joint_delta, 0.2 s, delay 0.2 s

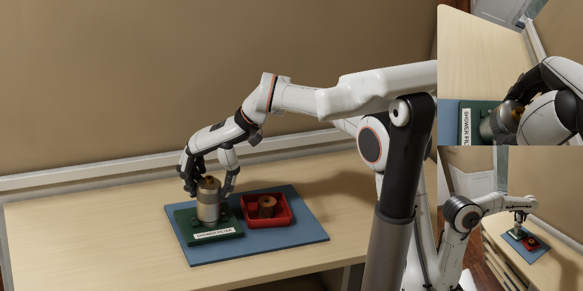R joints -14 18 92 20 61 -86, 622 261 121, -3 0 -100, 42 91 -1, 49, tips 21 31 176, 30 102 178, 5 102 178, -18 95 172, -40 99 155. Torso joints 426. Base. Camera -756 547 1095, 84 -19 -52, -20 -98 3

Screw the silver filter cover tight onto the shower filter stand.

R451431590408301902485t502520496i499486497m501493498r500501500l500500500 B500500500
